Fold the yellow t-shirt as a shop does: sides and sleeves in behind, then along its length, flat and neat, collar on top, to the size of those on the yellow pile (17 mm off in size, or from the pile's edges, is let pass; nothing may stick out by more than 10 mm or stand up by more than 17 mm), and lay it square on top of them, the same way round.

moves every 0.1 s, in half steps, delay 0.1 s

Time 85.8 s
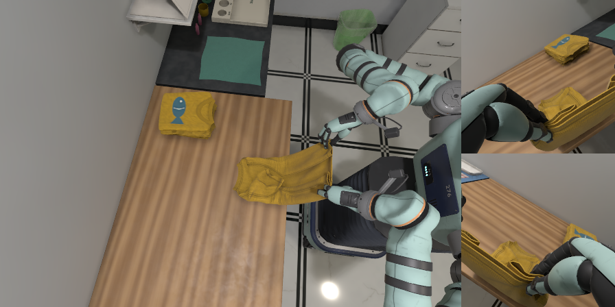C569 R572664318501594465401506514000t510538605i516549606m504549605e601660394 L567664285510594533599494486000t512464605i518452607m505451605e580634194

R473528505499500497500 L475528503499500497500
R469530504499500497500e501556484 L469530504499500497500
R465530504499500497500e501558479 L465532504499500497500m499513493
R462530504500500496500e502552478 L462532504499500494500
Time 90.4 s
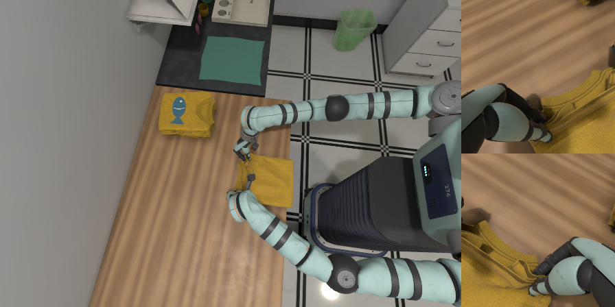C569 R517715326543580459415552512000t508539604i517549606m503551606e590677358 L512715293553580528585448488000t512464605i518452606m502451605e569665233

Rt505482500i501511499m500508499 Lt501517500i499488499m501490501
R504496500t504479499i500512500m500509500 Lt501520498i499487499m501490501
Rt501487499m500505500
Rt500494500i500502500 Lt500507499i500497500m500498500
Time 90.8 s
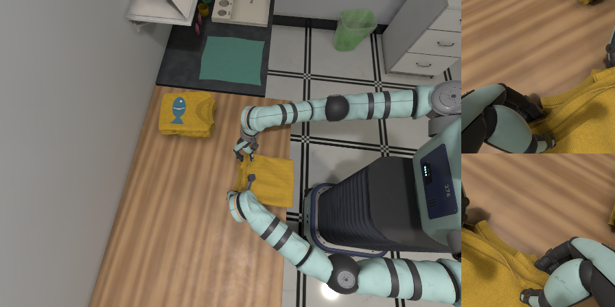C569 R517715326544580459416552512021t513524604i518558605m503558605e590677358 L512715293553580527585448488020t513475605i518443605m503442605e569665233

Rt500499500 Lt500501501
L503496499t500499501
L503494499i500501500
R502494501 L502494501
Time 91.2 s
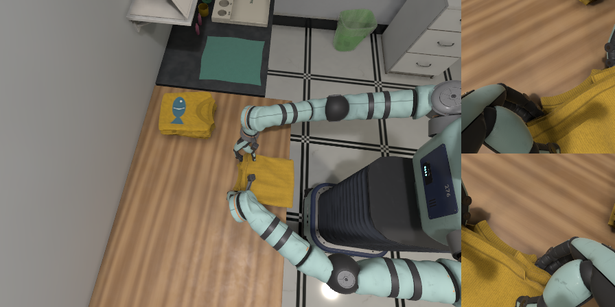C569 R517715326543580459415552512029t513518604i518560605m503560605e590677358 L512715293553580528585448488029t513482604i518440605m504440605e569665234

R500492500 L500494500
R500494500 L498494499
R497494501 L497494501
R494492501 L494494501
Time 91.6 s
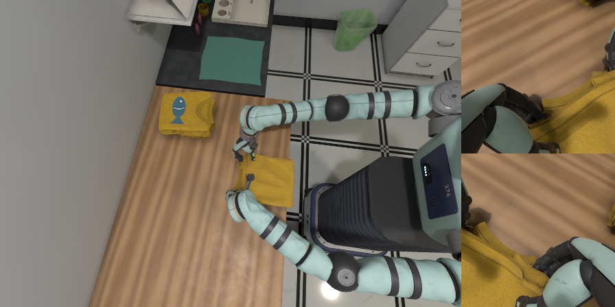C569 R516715326544580459416552512029t513518604i518560605m503560605e589675357 L511715293553580528585448488029t513481604i518440605m504440605e569664236

R491494504501500503500 L490494501501500503500
R486494503500500507500 L487492501500500507500
R485490502502500511500 L487492501500500512500
R487488501503500514500 L486488500501500513500
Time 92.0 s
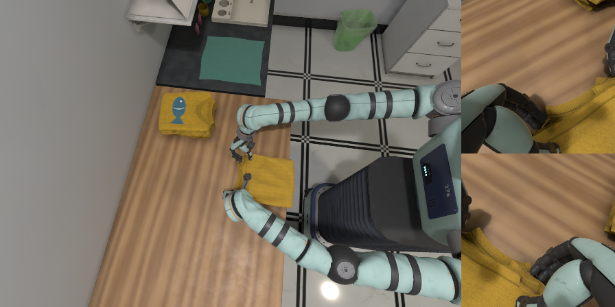C569 R512714327541582460414549512029t513518604i518560605m503560605e588672355 L507714294550582528586451488029t513481604i518440605m504440605e569663239

R489484502502500515500 L486484500502500515500
R492476502501500517500 L492476502503500518500
R497468501502500520500 L498468499503500521500
R507462500503500525500 L507462497504500524500
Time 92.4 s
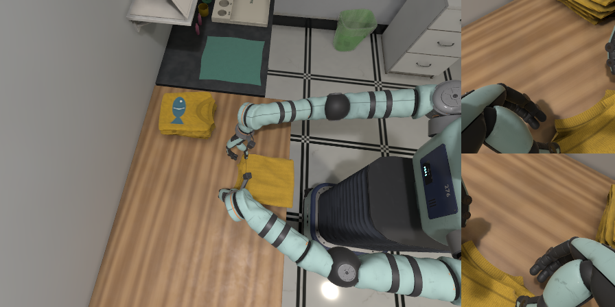C569 R508711327532586461409540513029t513518604i518560605m503560605e588673358 L504711294542586529591460487029t513481604i518440605m504440605e569663236

R517460499503500528500 L515458498505500527500
R518468497503500521500 L517466499503500521500
R513482499 L511484498
L506494499
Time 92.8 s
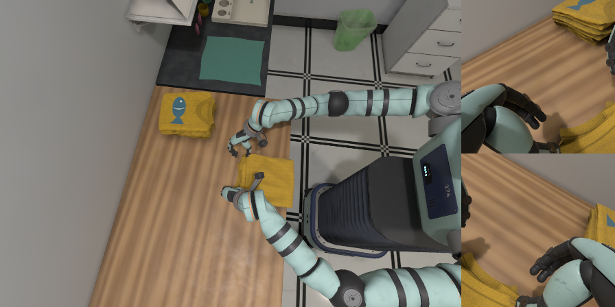C569 R510704327515592464403522514029t513518604i518560605m503560605e593681366 L505704294525592531597478486029t513481604i518440605m504440605e569662223

L502498501500500500500
hold
R503496499
hold
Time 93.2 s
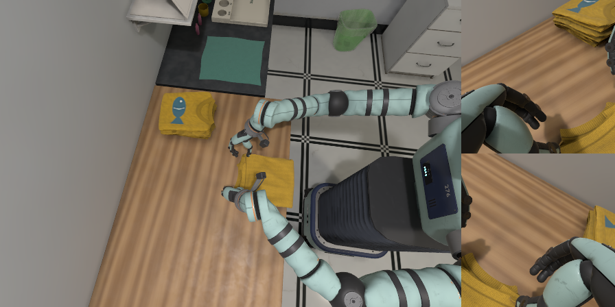C569 R510704327516592464403522514029t513518604i518560605m503560605e593681365 L505704294525592531597478486029t513481604i518440605m504440605e569662223

hold
L504496500
hold
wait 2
R514494500500500504500t500493500i500507500m500507500 L514494497501500506500t500506500i500494500m500494500
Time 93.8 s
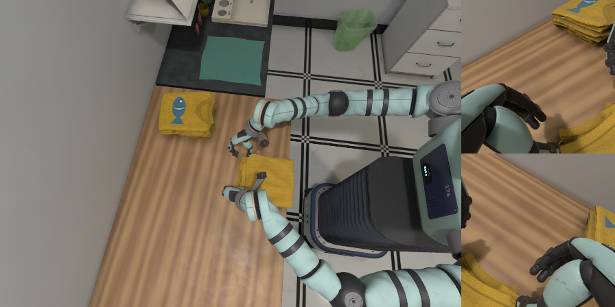C569 R510704327516592464403522514029t513518604i518560605m503560605e593681365 L506704294525592531597478486029t513481604i518440605m504440605e569662223

R527492498501500510500t500490500i500511500m500510500 L527492495502500508500t500511500i500489500m500489500
R540490500501500513500 L538490493501500513500t500510500
R550490499502500515500 L548488492502500515500
R559490497502498520500 L557488491503500518500
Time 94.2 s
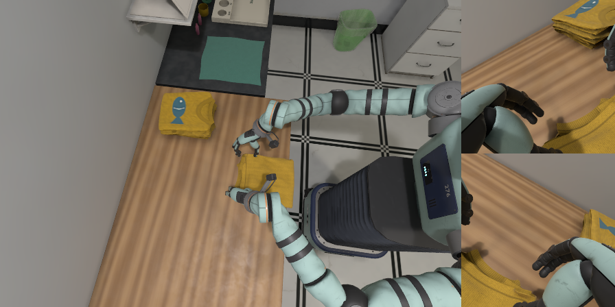C569 R516703327508593464402514514047t513510604i518570605m503569605e596686370 L511703293518593532598486486047t513490605i518430605m503430605e571662216

R564490496502498523500 L566490490502500523500
R564492496504500524500 L565492491504502524500
R563494495504500524500 L560496491504502524500
R558498494502500523500 L557498491502500523500
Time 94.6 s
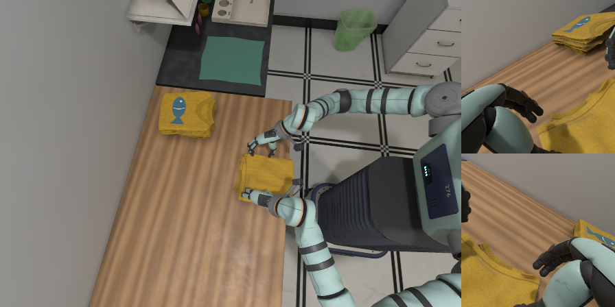C569 R529701326491594467401496514049t513509604i518571605m503570605e606696377 L524701291501594534599504486050t513492604i518429605m503429605e574664204

R554500494502500523500 L555500492502500523500
R551502494504498524500 L553502495504500524500
R551502494504498524500 L551502494504500524500
R550502492503500525500 L549502493504500524500e518526483
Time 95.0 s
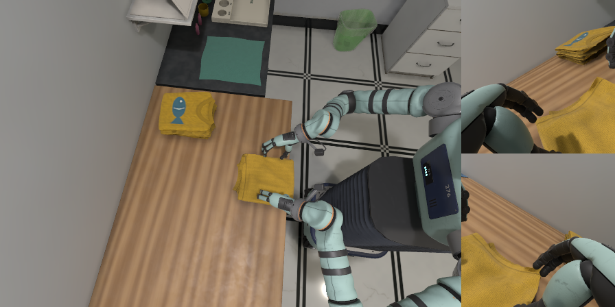C569 R540702325474592469404477513049t513509604i518571605m503570605e617704382 L535702289484591537596523487050t513492604i518429605m503429605e579669197

R548504492503500525500 L548504495503500525500
R546506494504500524500 L548506495501500524500
R546506494502500523500 L545506496502500523500
R546508494502500523500 L545508496504502524500
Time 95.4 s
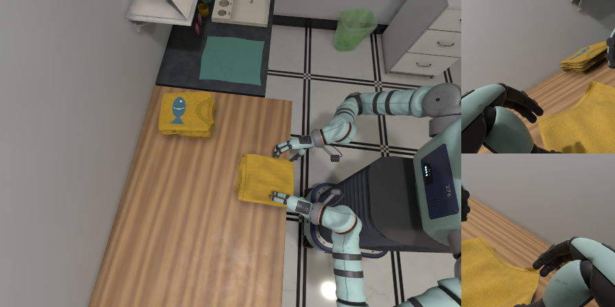C569 R550703323457586472410459513049t513508604i518571605m503570605e628711384 L545703288467586539590541487050t513492604i518429605m503429605e583676193

R546510494504500524500 L546510494503500525500e524540492
R546512494503500525500 L546512494503500525500e525540494
R545516493503500525500 L545516496503500525500e528542494
R541518495503500525500 L543518496504500524500
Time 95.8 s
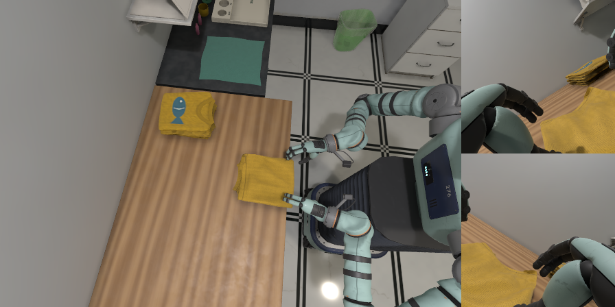C569 R559705322442577474419443512049t513508604i518571605m503570605e641716386 L554705286451577541581557488050t513492604i518429605m503429605e589685191

R537520497504500524500 L538520496504500524500
R533522497504500524500 L534522495504500524500
R529522495503500521500 L528524497503500521500
R524524496503500518500 L523526498503500518500
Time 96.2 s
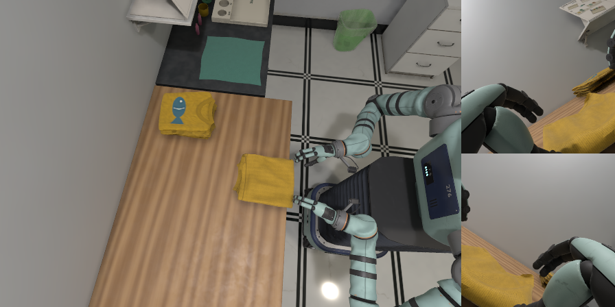C569 R567711320428565476432427509049t513508604i518571605m503570605e658719386 L562711285437565544568572491050t513492604i518429605m503429605e597695190

R520526498501500517500e538502500 L520526498501500517500e513516501
R513526499501500517500e529502499 L513524499502500515500e508512503
R507526500502500515500 L507524500503500514500
R502524501502500511500 L503524499501500513500
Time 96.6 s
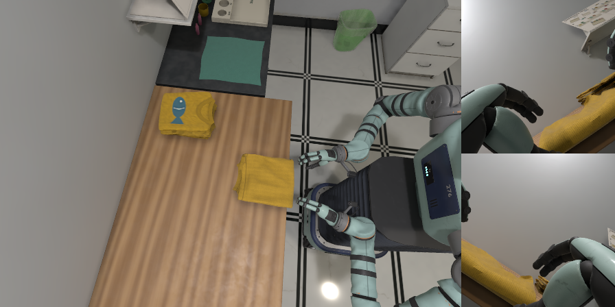C569 R570717320420556477441419508049t513508604i518571605m503570605e665720386 L565717285430556545559580492050t513492604i518429605m503429605e600699190

R499522502501500510500 L500522500501500510500
R497518501502500508500 L498518499500500507500
R497514501501500506500 L498516499500500504500
R500506500 L500508500501500503500
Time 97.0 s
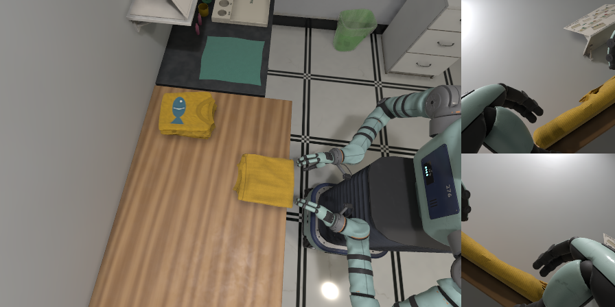C569 R569721320417551477446416507049t513508604i518571605m503570605e667721384 L564721285427551545554584492050t513492604i518429605m503429605e601701191

hold
hold
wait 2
R500498500 L499498502
L497498501
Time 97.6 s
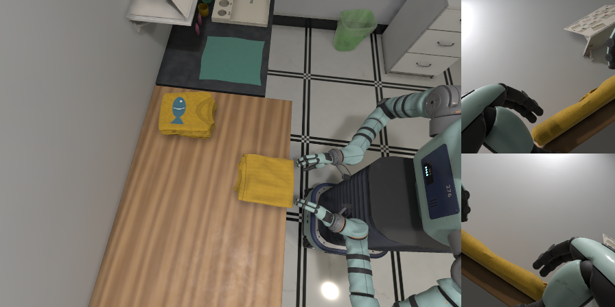C569 R569722320417551477446416507049t513508604i518571605m503570605e667721384 L564722285427551545554584493050t513492604i518429605m503429605e601702192

R500498500
hold
hold
R493494503 L494494501
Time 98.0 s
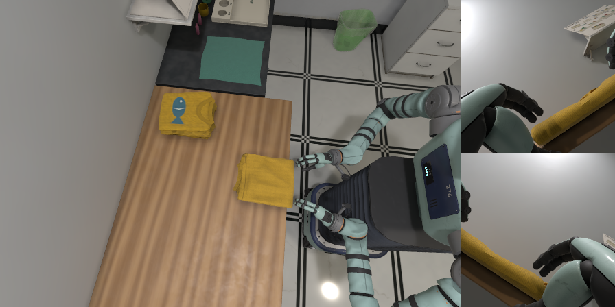C569 R569722320417551477446416507049t513508604i518571605m503570605e667721384 L564722285427551545554584493050t513492604i518429605m503429605e601701192

R485492505 L486490503
R478492505 L478492505e482488505
R473492505 L473494505
R471494505 L471496505
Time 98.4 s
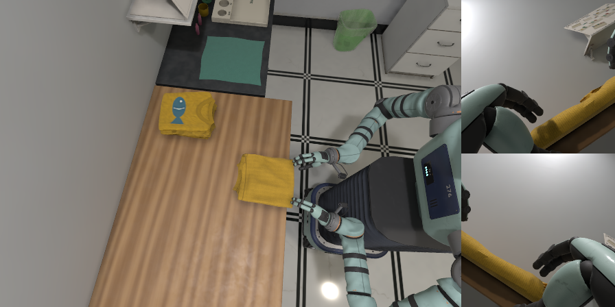C569 R564721321417551477446416507049t513508604i518571605m503570605e664721384 L560721286426551545554584493050t513492604i518429605m503429605e599700192

R472498503 L472498503
R479504503 L477502502
R487508501 L486508500
R494512501 L494512501
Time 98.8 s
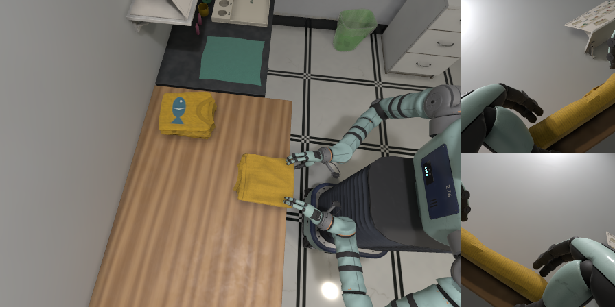C569 R558722322417551477446416508049t513508604i518571605m503570605e660721383 L553722287426551545554584493050t513492604i518429605m503429605e597699194

R497514501 L499514502
R500514500e496500500 L502514501
R503512499 L503510499
R504506500 L503506499
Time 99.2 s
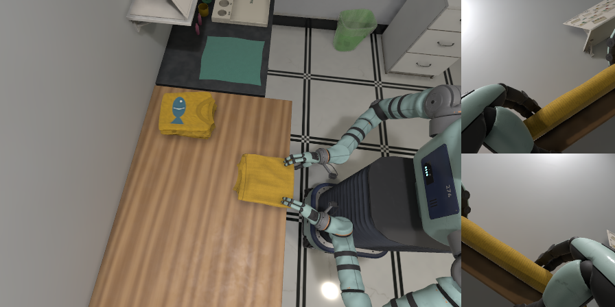C569 R558726322417551477446416508049t513508604i518571605m503570605e659721383 L553726287427551545554584493050t513492604i518429605m503429605e598700195

R507502500 L506502499e496498502
R510500499 L510500499
R510498499 L513498499
R513496499 L513498499
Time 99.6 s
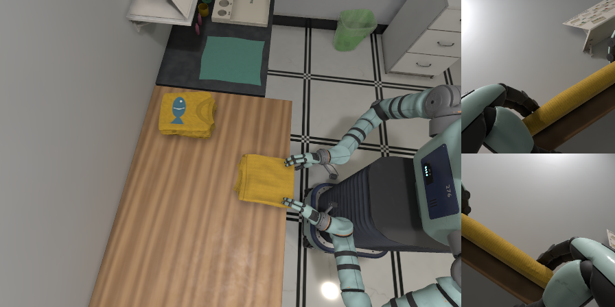C569 R559726322417551477446416507049t513508604i518571605m503570605e660722383 L554726287427551545554584493050t513492604i518429605m503429605e597700195

R513496499 L511496498
R510496499 L510496499
R507498500 L507496500
L506498499
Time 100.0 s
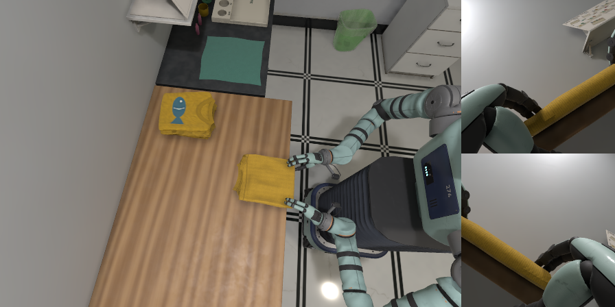C569 R561726322417551477446416507049t513508604i518571605m503570605e662722383 L556726286427551545554584493050t513492604i518429605m503429605e599701194

hold
R501496498
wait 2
Rt500504500i500497500m500498500 Lt500497500i500503500m500503500
Rt500506500i500494500m500495500 Lt500494500i500506500m500505500
L502496501
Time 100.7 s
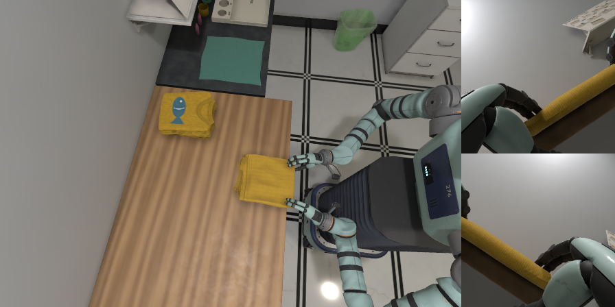C569 R561726322417551477446416507047t513510604i518569605m503570605e662722383 L557726286427551545554584493048t513491604i518430605m503430605e599701194

R502496501t500505500i500495500m500496500 Lt500495500i500505500m500505500
Rt499504500i500495500m500496500 Lt500496500i500505500m500505500
Ri500495500m500496500 Lt500496500i500505500m500505500
Rt500503500i500495500m500496500 Lt500496500i500504500m500505500
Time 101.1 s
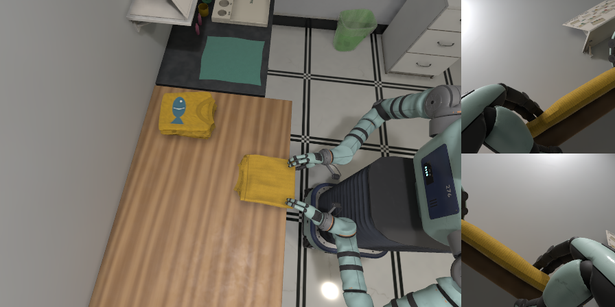C569 R561726322417551477446416507037t513515604i518564605m503565605e662722383 L557726286427551545554584493038t513486605i518436605m504434605e599701194

Rt500503500i500495500m500496500 Lt500496500i500504500m500506500
Rt500503500i500495500m500496500 Lt500496500i500504500m500506500
Rt500503500i500495500m500496500 L501498498t500496500i500505500m500506499
Rt500503500i500495500m500495500 Lt500496500i500505500m500507499
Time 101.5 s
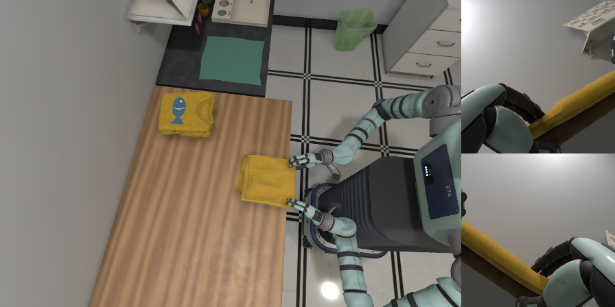C569 R561726322417551477446416507030t513518604i518560605m503561605e662722383 L557726286426551545553584493030t513481605i518440605m504438606e599701194

Rt500503500i500494500 Lt500496500i500505500m500502499
Rt500503501i500493500m500495500 Lt500496500i500506500
Rt500503500i500492499m500494499 Lt500496500i500506500
Rt500504500m500494499 Lt500496500i500507500
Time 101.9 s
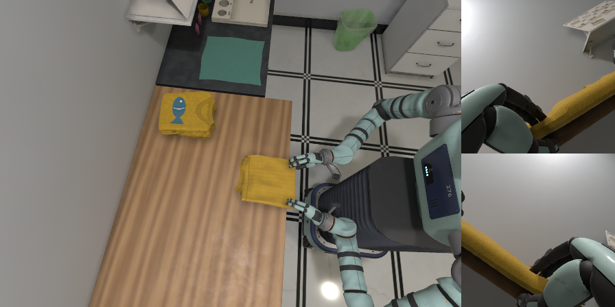C569 R561726322417551477447416507024t513522605i518557606m504559606e662722383 L557726286426551545553584493023t513476605i518444606m504439606e599701194

Rt500505500i500496499m500496500 Lt500496500i500508499m500501500
Rm500499499 Lt499496500i500504499
Rt500504500 Lt499495500
Rt500505500m500499499 Lt500495500
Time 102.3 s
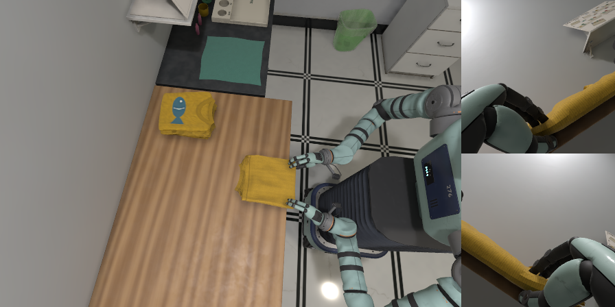C569 R562726322417551477447416507019t513526605i518556606m504558606e662722383 L557726286426550545553584493018t513472605i518445607m504439606e599701194

Rt500505500 Lt500495500
Rt500505500m500499500 Lt500495500
Rt500506500 Lt500494500
Rt500506500 Lt500494500
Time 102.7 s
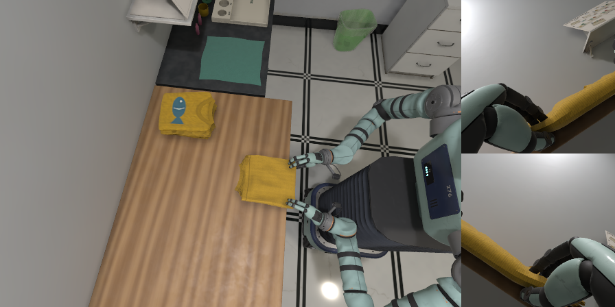C569 R562726322417551477447416507015t513530605i518556606m504559606e662722383 L557726286426550545553584493014t513468605i518444607m504438606e599701194

Rt500506500 Lt500493500
Rt500507499 Lt501489497i499510498m500504499
Rt500508499 Lt503474489i498522493m500511497
Rt502518493i499485496m500493498 Lt505462477i498531486m500516494
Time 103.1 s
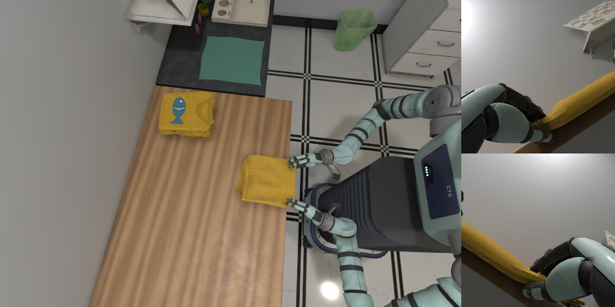C569 R562726322417551477447416507012t513534606i518557606m504559606e662722383 L557726286426550545553584493010t513464606i518443607m504438606e599701194

Rt504530483i498475490m500488496 Lt506460473i498535483m500517494
Rt506541472i497466483m500482493 Lm500516494
R500500500t506538474i498465483 L500502500
R500500500t507537475 L499500502
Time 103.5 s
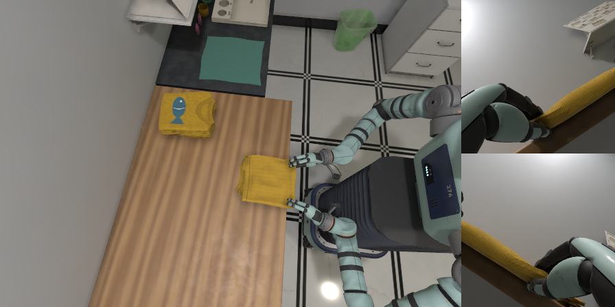C569 R561725322417550477447416508004t512542603i517558607m503558605e662722383 L556725286426550545553585493004t513459604i518443607m503441605e599701194

R500500500 L499498502
R498498499 L500498500
R497496501 L498496499
R499496502 L497496501
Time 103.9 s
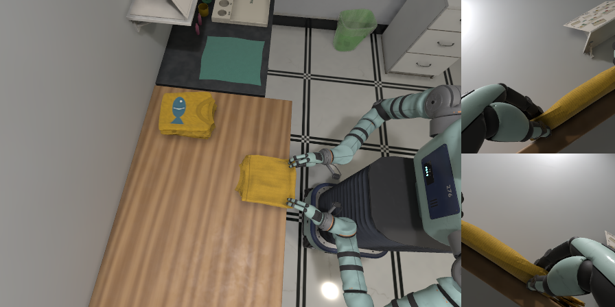C569 R561725322417550477447416508003t512542604i518557607m503558606e662722383 L556725286426550545553584493004t514459604i518443607m503442605e598701194

R500496500 L497494501
R498494499
R497494501 L498494499
R499494502 L497492501
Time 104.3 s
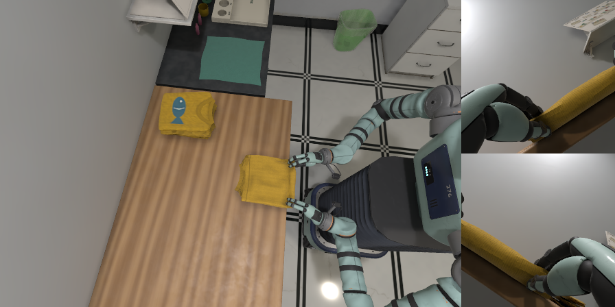C569 R561724322417551477447416508003t512542604i518557607m502558606e661722383 L556724287427551545554584493003t514459604i519444607m503443605e598700194

R500494500
R500494500 L500494500
R500494500 L500492500
R500494500
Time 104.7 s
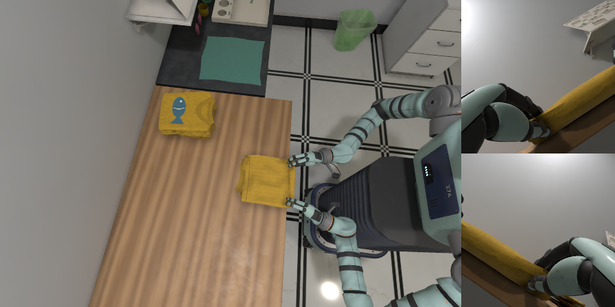C569 R560723322417551477446416508003t512542604i518557607m502558606e661721383 L555723287427551545554584493003t514459604i519444607m503444605e598700194

L500496500
hold
hold
L503496499
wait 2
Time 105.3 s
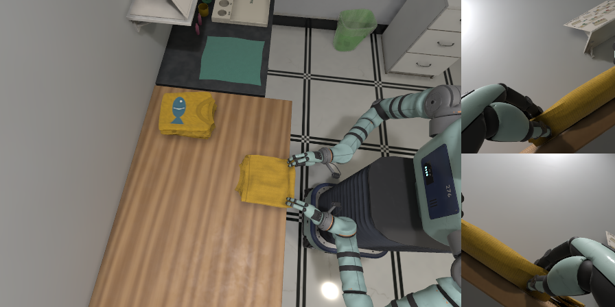C569 R560723322417551477446416508003t512542604i518556607m502558606e661721383 L555723287427551545554584493003t514459604i519444607m503444605e598700194

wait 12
R500492500501500498500 L500494500499500497500
R500488500500500496500 L500490500499500494500
R500486500499500494500 L500486500499500494500
R500484500498500492500i498467484 L500484500500500493500
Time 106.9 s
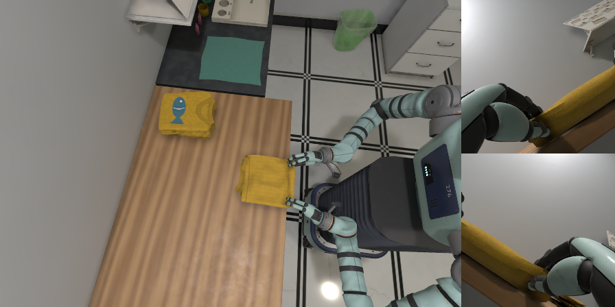C569 R560722322418553477444417508002t512542604i518555606m502558606e660721384 L555722287428553545556583492003t514459604i519444607m503444605e597698193

R500480500498500489500t507537474 L500482500499500490500e488484497
R500478500498500489500 L500480500499500487500
R499478502499500487500 L500478500499500487500
R499476502498500485500 L500476500497500486500
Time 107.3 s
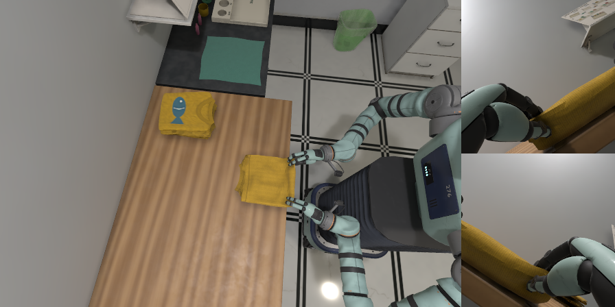C569 R559719322422558476439421509002t512541604i518555606m502557606e658720385 L555719287432558544562578491003t514459604i519444607m503444605e595696192

R500474500499500483500 L497474501498500485500
R498474499497500482500 L497474501497500482500i497535483
R498474499497500482500 L497472501498500480500t506461473
R497474501498500480500e461488506 L497472501498500480500e482472498
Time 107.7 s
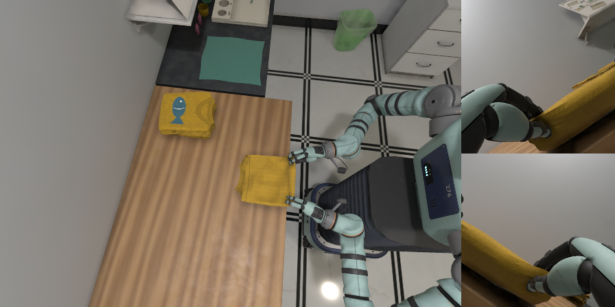C569 R559714322431568475428431510002t511541604i518554606m502557605e651718387 L554714287441569543572568490003t514460604i519444607m503444605e593692191

R496474500497500479500 L497474501497500479500m501513495
R496472500497500479500t508538474 L496474500497500479500
R497472501497500479500 L496472500497500479500
R497470501497500479500 L497470501498500480500
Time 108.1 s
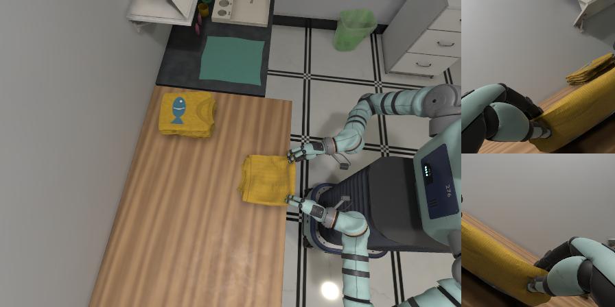C569 R558709322443578473418444512002t511541604i518554606m502556605e643716386 L553709287453578541582556488003t514460605i519445607m503445605e589686191

R494470501498500480500 L496468502498500480500
R494468501498500480500 L494468501497500479500
R494466501497500479500 L494468501497500479500e478458505
R496466500497500479500 L494466501496500481500t506459472
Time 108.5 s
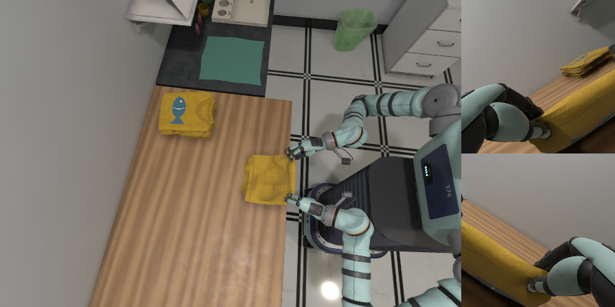C569 R557703322456585472410458513002t511540604i518554606m502556605e634715382 L552703287466585540590542487003t514461605i519446607m503445605e585679192

R496466500498500480500e450482482 L494464501496500481500
R494464501498500480500 L494464501497500479500
R493460500497500479500 L493460500497500479500
R493458500497500479500 L493458500498500480500
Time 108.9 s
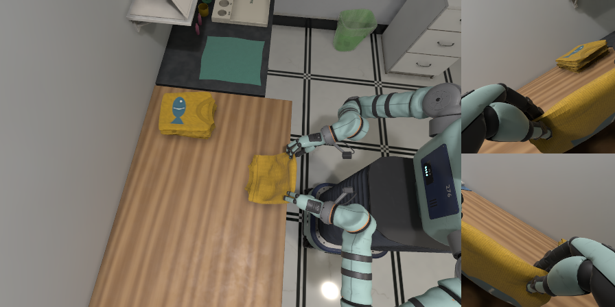C569 R556696323470590470405472514002t511540604i518553606m502556605e622711378 L551696287479591537595527486003t513461605i519446607m503446605e581669193

R494452501498500480500 L494454501498500480500
R494448501498500480500 L494448501498500480500
R494442501499500483500 L494440501497500482500
R494436501499500483500 L494436501497500482500
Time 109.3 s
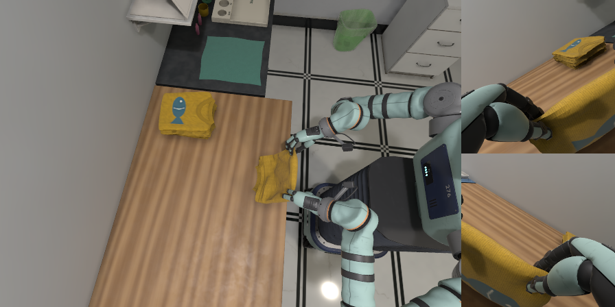C569 R554686323484593468402488514002t511540604i518553606m502556605e610702375 L549686287493593536598512486003t513461605i519446607m503446605e578659195

R497432501499500483500e445406539 L497434501497500482500
R499434502498500485500e456398548 L497434501498500485500
R501438503e469418530 L500436500
R504440500498500496500e479440515 L503440499
